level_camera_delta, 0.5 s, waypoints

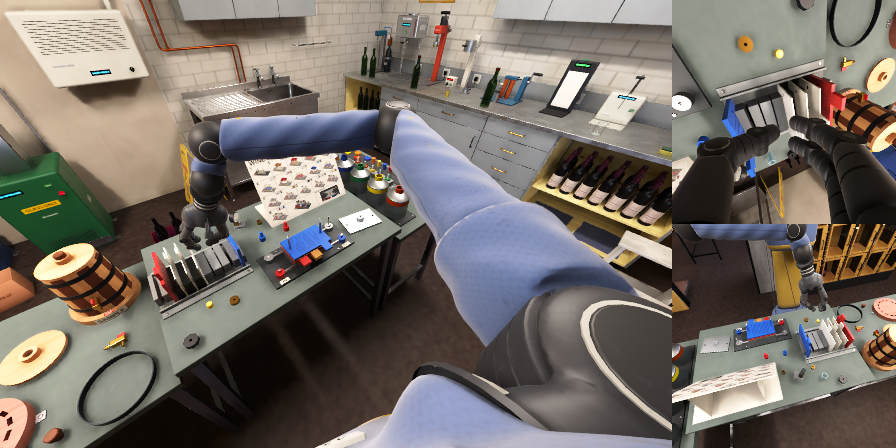R -413 556 530, -41 91 10, -86 -35 -38, 11, tips 0 -17 176, 15 16 178, -15 17 179. Base. Camera 777, 0 67 74, 100 0 0

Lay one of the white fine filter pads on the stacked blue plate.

R381481483496472457499t500500500i500500500m500500500
